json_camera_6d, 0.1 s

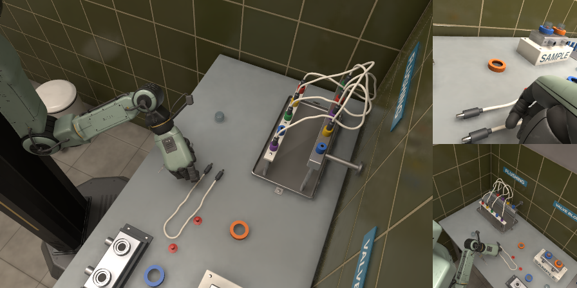R -65 73 1011, 33 46 83, 21 82 -54, 16, tips 22 32 129, 23 81 131, 8 52 90, -13 48 80. Base. Camera 1770, 0 -55 -83
{"arm": {"position": [-0.065, 0.073, 1.011], "rotation": [0.921, -0.351, -0.170, 0.212, 0.816, -0.539], "gripper": 0.016, "thumb": [0.022, 0.032, 0.129], "index": [0.023, 0.081, 0.131], "middle": [0.008, 0.052, 0.090], "ring": [-0.013, 0.048, 0.080]}, "base": [0.000, 0.000, 0.000]}

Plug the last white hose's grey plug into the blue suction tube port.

{"arm": {"position": [-0.045, 0.078, 1.019], "rotation": [0.921, -0.351, -0.168, 0.212, 0.815, -0.539], "gripper": 0.015, "thumb": [0.022, 0.032, 0.129], "index": [0.022, 0.081, 0.131], "middle": [0.008, 0.052, 0.089], "ring": [-0.013, 0.049, 0.080]}, "base": [0.000, 0.000, 0.000]}
